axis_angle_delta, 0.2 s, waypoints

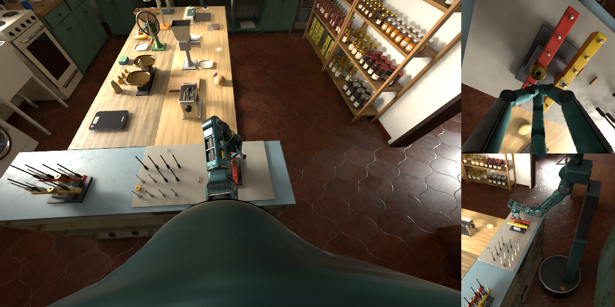R 537 -54 134, 0 0 -100, 3 100 0, 0, tips 0 -6 153, 6 3 154, -6 3 152. Base. Camera 99 -8 863, 53 -5 -85, -10 -100 0

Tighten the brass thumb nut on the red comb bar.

position: -0.6 -0.2 0.0; rotation: 0.00 0.00 1.00 12.0; gripper: 0.4; thumb: 0.0 0.8 -0.7; index: -1.2 -0.7 -1.1; middle: 0.9 -0.6 -0.9
base: 0.0 0.0 0.0
